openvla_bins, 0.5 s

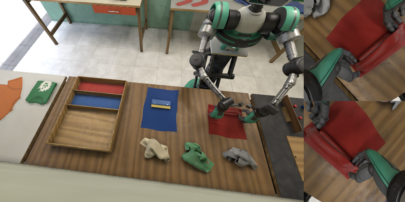R 475 69 1017, 5 -23 97, 7 97 23, 33, tips 15 23 124, 21 71 126, 4 71 125, -13 68 122, -29 71 110. L 664 96 1001, 9 -22 97, 25 -94 -24, 32, tips 15 -22 124, 21 -70 126, 4 -69 125, -13 -68 122, -28 -71 110. Base. Camera 962, 1 -48 -88

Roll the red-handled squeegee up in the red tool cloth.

128 129 128 113 128 130 95 128 130 128 128 127 128 128 128 128 128 132 128 129 132 128 128 129 128 114 124 129 95 128 127 129 128 128 129 128 126 129 129 124 128 128 124 127 128 128 128
